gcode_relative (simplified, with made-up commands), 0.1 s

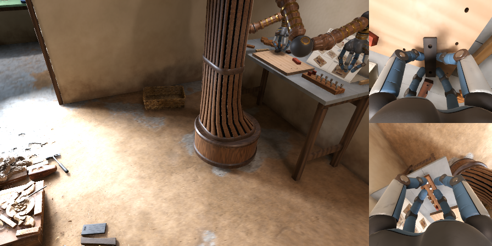R 385 -618 206, 0 0 -100, -32 95 0, 32, tips 0 -26 179, 26 0 179, 0 26 179, -26 0 179. L 531 128 68, -3 -10 -99, -91 42 -1, 43, tips 0 32 178, 33 0 179, 1 -30 179, -32 1 179. Base. Camera -1059 -1568 808, 31 75 -58, 93 -37 1

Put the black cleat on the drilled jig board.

T1 G91 G1 X0.0 Y0.0 Z0.0 A0.0 B0.0 C0.0 S32.5
T2 G91 G1 X-7.9 Y3.8 Z0.2 A-0.3 B0.2 C-0.4 S27.8
